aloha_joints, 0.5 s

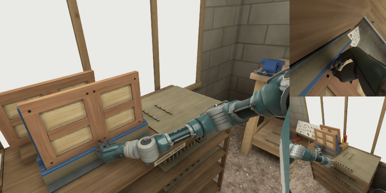R joints 39 32 -68 91 -35 -35 -16, 668 -52 82, 96 -29 1, 28 91 -30, 5, tips 16 36 124, 24 55 125, 6 57 125, -10 43 56, -22 42 51. Torso joints 710. Base. Camera 174 297 567, 53 -73 -43, -83 -55 -8
[0.683, 0.558, -1.192, 1.595, -0.618, -0.611, -0.273, 0.05, 0.016, 0.036, 0.124, 0.024, 0.055, 0.125, 0.006, 0.057, 0.125, -0.010, 0.043, 0.056, -0.022, 0.042, 0.051, 0.710, 0.000, 0.000, 0.000]

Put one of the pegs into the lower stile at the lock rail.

[0.693, 0.549, -1.191, 1.575, -0.612, -0.601, -0.274, 0.00, 0.016, 0.048, 0.120, 0.022, 0.049, 0.123, 0.005, 0.050, 0.122, -0.010, 0.043, 0.055, -0.021, 0.041, 0.051, 0.710, 0.000, 0.000, 0.000]
